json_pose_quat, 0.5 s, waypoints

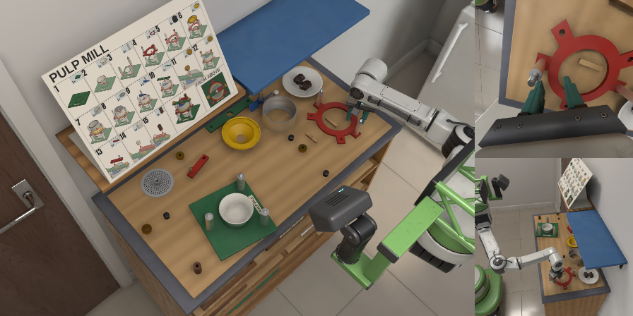R 786 -368 48, 0 0 -100, 87 50 0, 39. Base. Camera 341 601 1359, 39 -36 -85, -68 -74 0
{"arm": {"position": [0.786, -0.368, 0.048], "rotation": [0.002, -0.502, -0.865, 0.000], "gripper": 0.039}, "base": [0.000, 0.000, 0.000]}

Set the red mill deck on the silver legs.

{"arm": {"position": [0.787, -0.368, 0.023], "rotation": [-0.002, -0.494, -0.869, 0.001]}, "base": [0.000, 0.000, 0.001]}
